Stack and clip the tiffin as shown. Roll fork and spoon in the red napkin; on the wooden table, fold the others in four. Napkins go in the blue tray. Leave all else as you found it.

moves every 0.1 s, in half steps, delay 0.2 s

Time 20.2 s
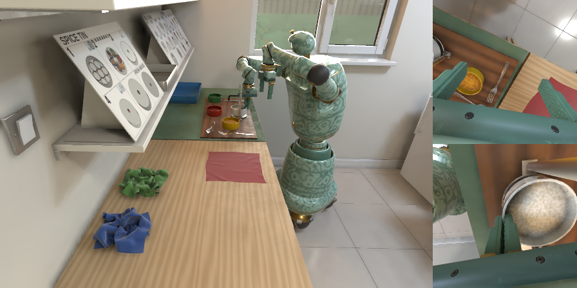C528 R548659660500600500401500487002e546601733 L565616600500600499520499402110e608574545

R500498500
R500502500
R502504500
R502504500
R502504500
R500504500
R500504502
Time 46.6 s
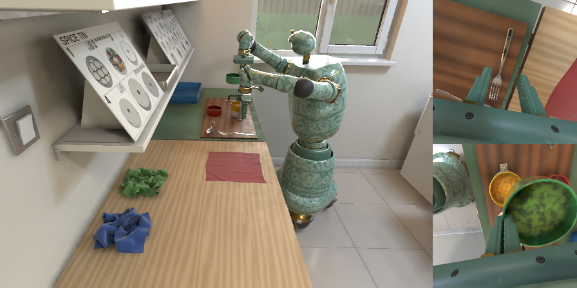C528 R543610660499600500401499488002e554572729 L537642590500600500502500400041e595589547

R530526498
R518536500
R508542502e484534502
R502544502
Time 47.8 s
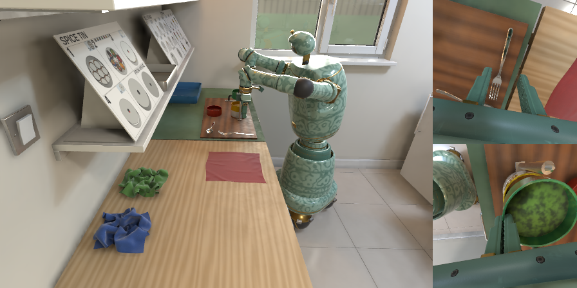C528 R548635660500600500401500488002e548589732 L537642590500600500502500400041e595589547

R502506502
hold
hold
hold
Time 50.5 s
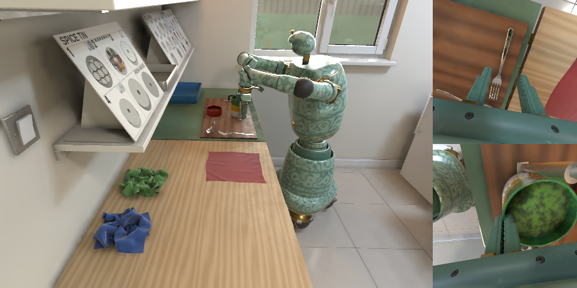C528 R548644660500600500401500488002e547594732 L537642590500600500502500400041e595589547

hold
R500498500
hold
hold
hold
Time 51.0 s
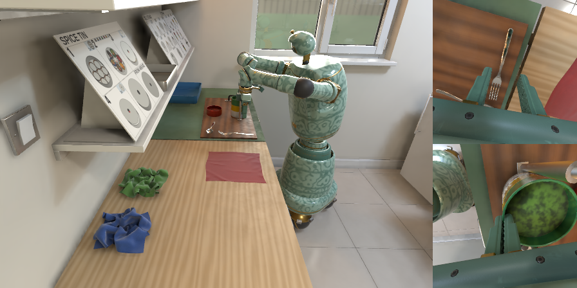C528 R548644660500600500401500488002e547594732 L537642590501600500502500400041e595589547

hold
hold
R502498502502500502520
R502498502502498500500
hold
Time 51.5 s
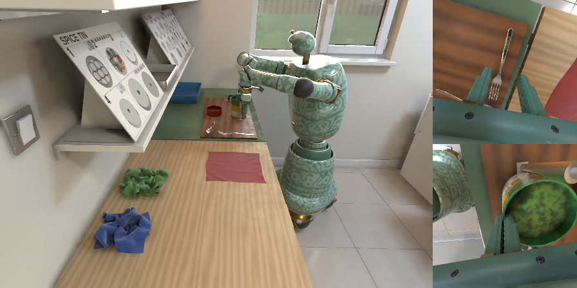C528 R548644660499600501401499487022e547594732 L537642590500600500502500400041e595589547

hold
hold
hold
R502488500
R502474500
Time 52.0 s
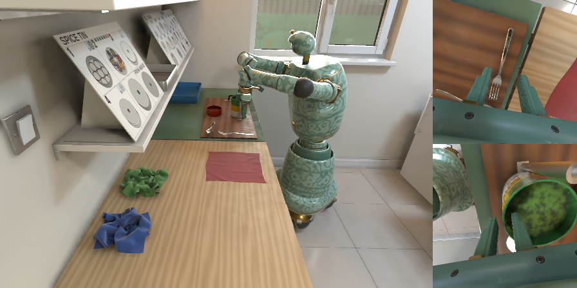C528 R548644660500600501401500487022e547594732 L537642590500600500502500400041e595589547

R502454500
R502438500
R498424500
R492418500
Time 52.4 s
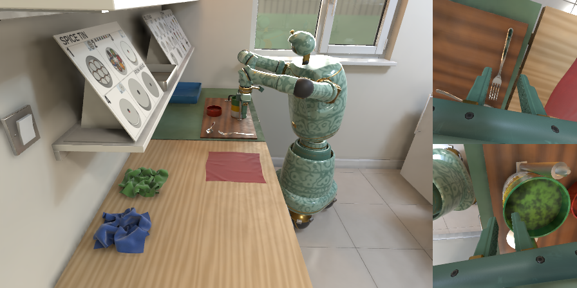C528 R548635660500600501401500487022e548589731 L537642590500600500502500400041e595589547

R478424500
R460436502500498500500
R442456509498494500500
R428476515498488500500
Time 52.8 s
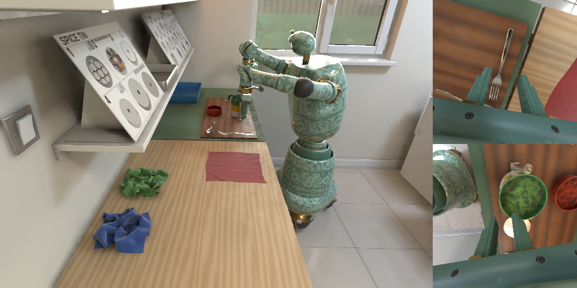C528 R543620660500600501401500486022e552578730 L537642590500600500502500400041e595589547

R418496523500480502500
R416508527500474502500
R416518531500472502500
R420526531500472502500
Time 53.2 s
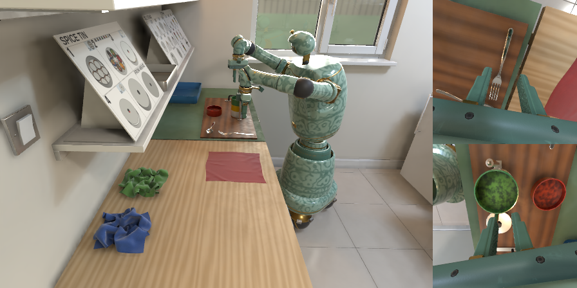C528 R526618664500600500404500473022e552576730 L537642590500600500502500400041e595589547

R432540529500472502500
R446552523500476502500
R462568518500484502500
R476578514500488502500
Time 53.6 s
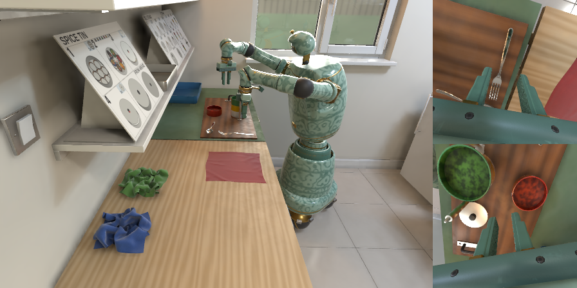C528 R512626670500600500411500455022e551581730 L537642590500600500502500400041e595589547

R488578510500490500500
R492566506500494500500
R496548504500496502500
R500530502
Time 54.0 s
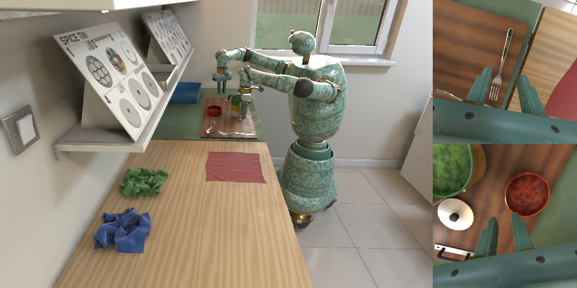C528 R508642672500600500414500449022e548589732 L537642590500600500502500400041e595589547

R502514502
hold
hold
R500498500
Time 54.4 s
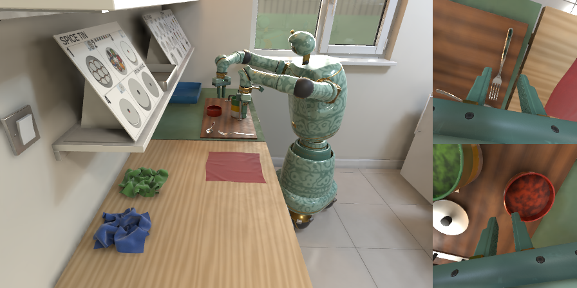C528 R508646672499600500415500448022e547592733 L537642590500600500502500400041e595589547

hold
R502500500
R502506500
R502512500
R500524500
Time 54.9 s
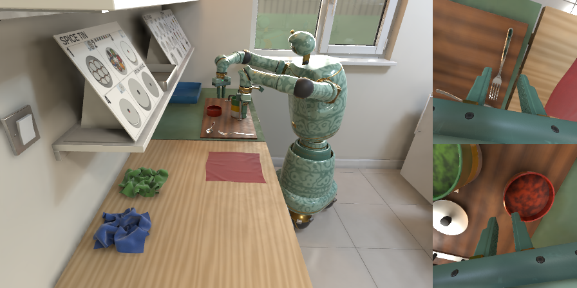C528 R508647672499600500415500448022e547592733 L537642590500600500502500400041e595589547

R500534500
R500542500
R500544500
R500542500e494532500
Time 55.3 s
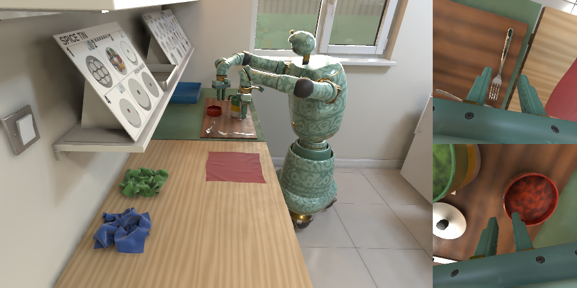C528 R508652672500600500415500448022e547596733 L537642590500600500502500400041e595589547

R500536500
R500530500
R502522500500500500500
R502516500
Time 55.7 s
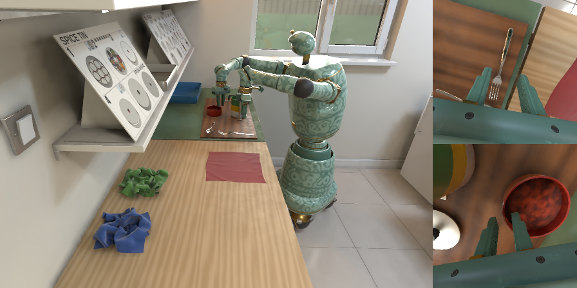C528 R507661672500600500415500448022e546602733 L537642590500600500502500400041e595589547

R502510500
hold
hold
hold
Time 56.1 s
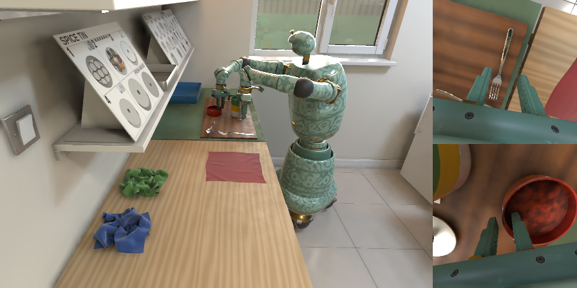C528 R508664672500600500415500448022e546603733 L537642590500600500502500400041e595589547

R500498500500500500478
hold
hold
hold
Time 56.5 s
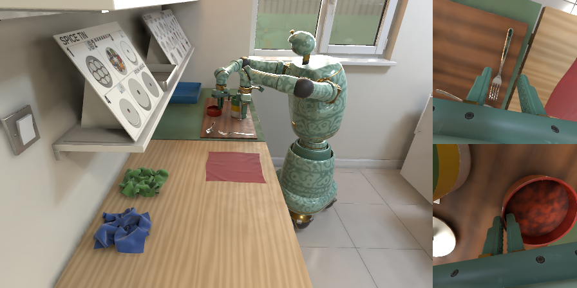C528 R507664672500600500415500448002e546603733 L537642590500600500502500400041e595589547

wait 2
R502492500
R502484500
R502472500
R502462500
R502450500
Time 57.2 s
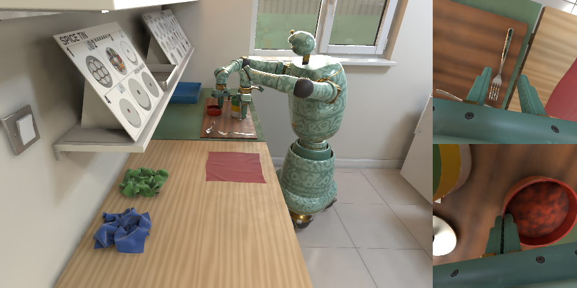C528 R508663672500600501415500448002e546601733 L537642590500600500502500400041e595589547

R502442500
R504438500
R506436498500504500500
R506432496500506500500
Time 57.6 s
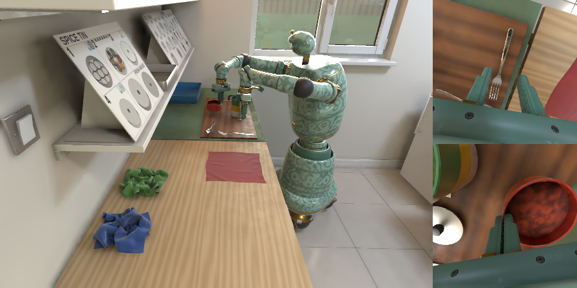C528 R508651672500600501415500448002e547595733 L537642590500600500502500400041e595589547

R508428496500506502500
R510426496500506502500
R510424496500506500500
R512426496500508500500
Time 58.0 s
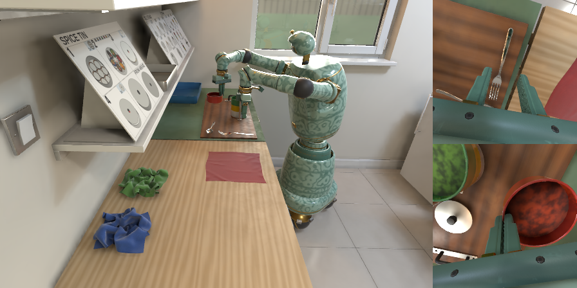C528 R509636671500600501412500452002e549587731 L537642590500600500502500400041e595589547

R514430494500510500500
R524436490500512500500
R532440486500516500500
R542448480500520502500
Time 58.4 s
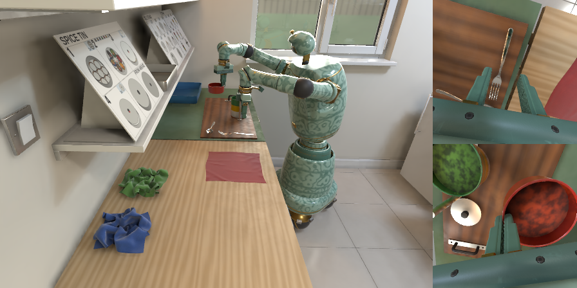C528 R511623670500600501410501457002e552578729 L537642590500600500502500400041e595589547

R550454475500522502500
R556462475500522500500
R560470479498520500500
R566478481498516500500
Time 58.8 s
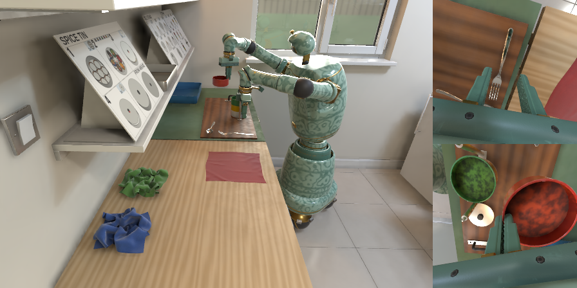C528 R521612665500600501404500473002e554572727 L537642590500600500502500400041e595589547

R568486485500512500500e500500504
R572492487500510500500
R570498487500508500500
R564504491500506498500
